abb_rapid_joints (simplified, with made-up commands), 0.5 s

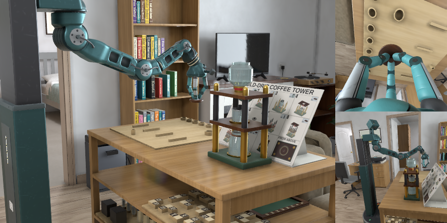R joints -5 60 57 -14 -80 -160, 708 33 997, 0 0 -100, -96 29 0, 9, tips 0 -13 152, 11 6 152, -11 7 152. Torso joints 643. Base. Camera -512 -1496 1273, 56 81 -18, 82 -57 -1
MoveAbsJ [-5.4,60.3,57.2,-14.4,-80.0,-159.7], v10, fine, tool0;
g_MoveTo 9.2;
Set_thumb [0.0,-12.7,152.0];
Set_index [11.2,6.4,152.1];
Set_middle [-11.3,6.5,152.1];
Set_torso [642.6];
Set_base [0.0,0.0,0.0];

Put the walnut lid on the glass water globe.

MoveAbsJ [7.8,67.9,57.5,-14.8,-87.8,-160.6], v400, fine, tool0;
g_MoveTo 0.0;
Set_thumb [0.0,4.0,142.9];
Set_index [-9.9,-6.0,137.9];
Set_middle [9.7,-5.9,138.0];
